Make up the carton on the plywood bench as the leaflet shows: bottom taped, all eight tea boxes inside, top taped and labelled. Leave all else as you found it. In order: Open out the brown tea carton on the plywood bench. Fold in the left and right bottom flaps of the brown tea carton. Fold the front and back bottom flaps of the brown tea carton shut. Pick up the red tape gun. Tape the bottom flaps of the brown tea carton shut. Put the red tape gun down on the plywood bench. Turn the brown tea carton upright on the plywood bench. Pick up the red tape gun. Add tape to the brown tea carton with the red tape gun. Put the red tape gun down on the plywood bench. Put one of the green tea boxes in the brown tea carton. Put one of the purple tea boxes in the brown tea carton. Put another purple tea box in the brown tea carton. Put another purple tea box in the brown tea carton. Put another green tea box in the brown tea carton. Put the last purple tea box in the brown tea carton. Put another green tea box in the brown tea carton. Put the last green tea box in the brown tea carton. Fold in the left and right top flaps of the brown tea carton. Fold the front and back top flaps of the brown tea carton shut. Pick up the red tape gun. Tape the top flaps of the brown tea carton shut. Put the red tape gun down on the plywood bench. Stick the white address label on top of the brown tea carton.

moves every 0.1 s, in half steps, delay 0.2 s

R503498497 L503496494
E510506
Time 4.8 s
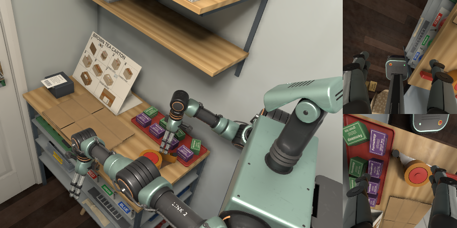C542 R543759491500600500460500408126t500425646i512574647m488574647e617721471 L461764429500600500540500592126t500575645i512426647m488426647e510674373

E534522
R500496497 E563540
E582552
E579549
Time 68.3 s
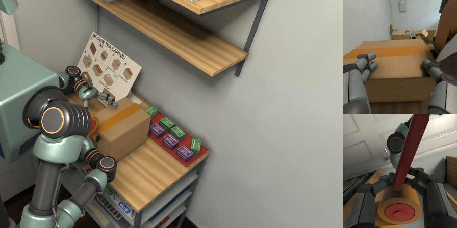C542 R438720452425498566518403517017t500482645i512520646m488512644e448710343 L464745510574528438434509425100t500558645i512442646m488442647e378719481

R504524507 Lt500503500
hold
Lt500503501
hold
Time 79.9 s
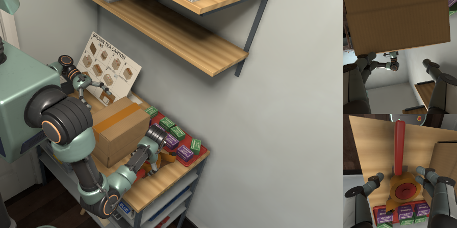C542 R515771460484598515422478559076t500453646i512546647m488546647e484722383 L456741525577532445562480576101t500560646i512442646m488442647e371717488

R504464521502534537500t500499500
R502474525498536534500
R501478528496536535500
R501480528494536535500
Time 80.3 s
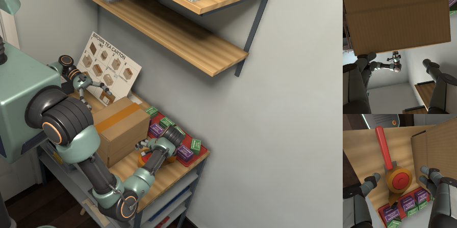C542 R516760464464589527446456572087t500448646i512552647m488552647e497716380 L456741524577532445562480576101t500560646i512442646m488442647e371717488

R501478528494536535500
R500478526494536535500
R500480526495536534500
R500480526495536534500
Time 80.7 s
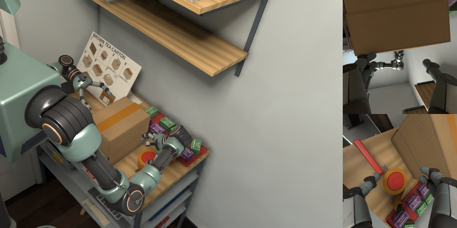C542 R517756469452581534476450583087t500447646i512552647m488552647e501714384 L456741525577532445562480576101t500560646i512442646m488442647e371717488

R500480526494536535500
R500480526494536532500
R498478527494536532500
R497478525494536535500
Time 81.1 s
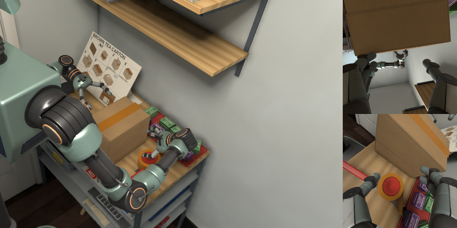C542 R517751476442567547517454587087t500447646i512552647m488552647e503713385 L456741524577532445562480576101t500560646i512442646m488442647e371717488

R499480524495536534500
R499480524495536534500
R498480527495536534500
R498480527495536534500
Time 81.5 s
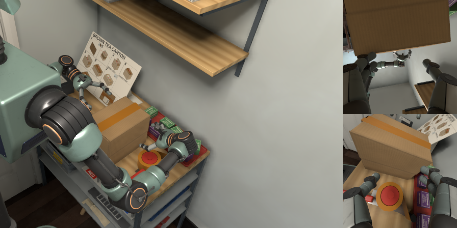C542 R517747482441556558546465581087t500447646i512552647m488552647e502713385 L456741525577532445562480576101t500560646i512442646m488442647e371717488

R497478528494538535500
R495478527494536535500
R496480524494534532500
R497486514497520518500
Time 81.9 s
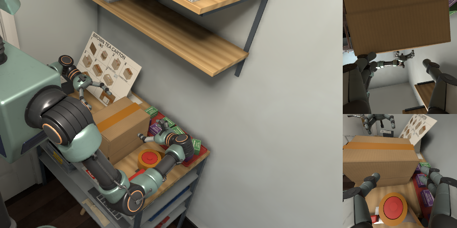C542 R517742489447543573576486564087t500447646i512552647m488552647e500714383 L456741525577532445562480576101t500560646i512442646m488442647e371717488

hold
R499498498500502500500
hold
R499498498
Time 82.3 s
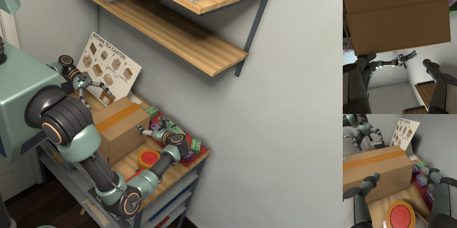C542 R517740493453538580586500551087t500447646i512552647m488552647e498715382 L456741524577532445562480576101t500560646i512442646m488442647e371717488

hold
R497506499e500510504 L499506498e501508502
R497522499e500526504 L499522498e501524502
R499538498e500540504 L499538498e501538502
R499548498e499544506 L497548499e502542503
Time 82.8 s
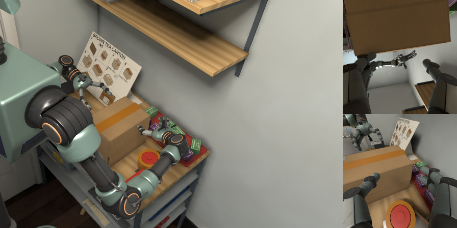C542 R517740493453538580586500550087t500447646i512552647m488552647e498716381 L456742524577532445562480576101t500560646i512442646m488442647e371718488

R499552498e497546507 L497552499e502542503
R497546499e499544506 L497546499e502540503
R497540499e500542504 L499540498e501540502
R497536499e502542503 L498536497e501540502
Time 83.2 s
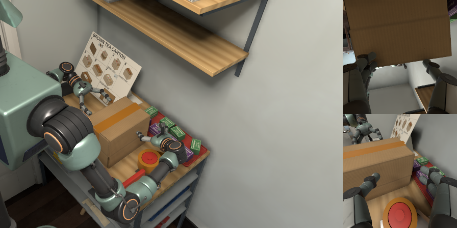C542 R517749493453538580586500550087t500447646i512552647m488552647e498725382 L456751524577532445562480576101t500560646i512442646m488442647e371726488

R499526498e503540501 L498528497e501542502
R499512498e504524500 Le501526502
L497502499
hold
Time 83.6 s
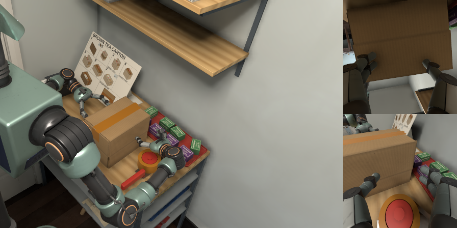C542 R517759493453538580586500550087t500447646i512552647m488552647e498734382 L456760524577532445562480576101t500560646i512442646m488442647e371736488

hold
hold
R480518513 L514520500
R464534522503500501500 L527536502498500501500
